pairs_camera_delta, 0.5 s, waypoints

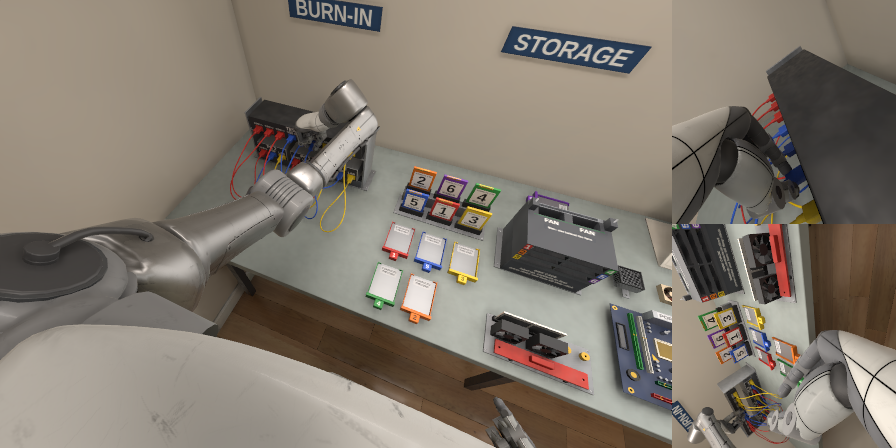R 275 307 453, -43 -87 23, 22 14 97, 9, tips 16 33 135, 16 68 135, 7 47 80, -11 44 71. L -79 -247 888, -6 53 84, 93 33 -14, 2, tips 17 -38 134, 17 -64 135, 7 -48 68, -11 -46 60. Base. Head 22 55. Camera 746, 0 -57 -82

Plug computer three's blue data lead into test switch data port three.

R: position x=+0 y=+0 z=+0 rotation rx=+0.0 ry=+0.1 rz=+0.0 grip=-1 thumb thumb_x=+0 thumb_y=+0 thumb_z=-1 index index_x=+0 index_y=+0 index_z=+0 middle middle_x=+0 middle_y=+0 middle_z=+0 ring ring_x=+0 ring_y=+0 ring_z=+0 | L: position x=+4 y=-6 z=+4 grip=-2 thumb thumb_x=+4 thumb_y=-36 thumb_z=-18 index index_x=+7 index_y=+36 index_z=-19 middle middle_x=+0 middle_y=+1 middle_z=+0 ring ring_x=+0 ring_y=+1 ring_z=+0
